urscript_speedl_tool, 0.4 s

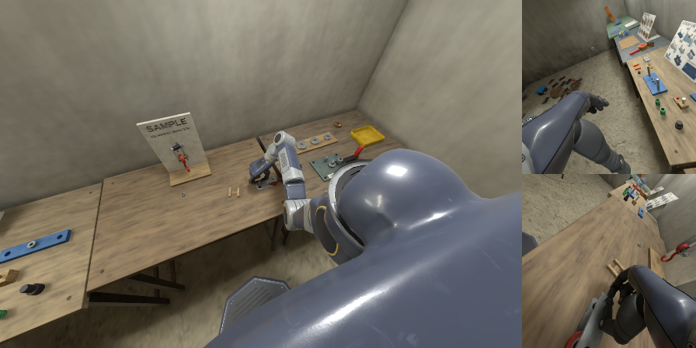R -8 681 468, -1 100 0, -93 -1 -36, 5, tips 17 32 106, 19 60 108, 7 44 65, -10 42 58, -22 41 52. L -568 292 -110, -21 97 15, 82 9 57, 96, tips 15 12 123, 21 -106 124, 4 -106 125, -13 -107 122, -28 -104 102. Base. Head -36 53. Camera 1543, 0 80 60, 100 0 0

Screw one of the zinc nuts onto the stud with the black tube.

speedl(in_tool([-0.001, -0.005, 0.001, 0.01, 0.01, 1.94]), a=5) # right
rq_move(250) # right
set_thumb([0.000, 0.000, 0.000]) # right
set_index([0.000, 0.000, 0.000]) # right
set_middle([0.000, 0.000, 0.000]) # right
set_ring([0.000, 0.000, 0.000]) # right
set_little([0.000, 0.000, 0.000]) # right
speedl(in_tool([0.000, -0.001, 0.000, 0.00, 0.00, 0.00]), a=5) # left
rq_move(0) # left
set_thumb([0.000, 0.000, 0.000]) # left
set_index([0.000, 0.000, 0.000]) # left
set_middle([0.000, 0.000, 0.000]) # left
set_ring([0.000, 0.000, 0.000]) # left
set_little([0.000, 0.000, 0.000]) # left
set_base([0.000, 0.000, 0.000])
set_head([0.00, 0.00])
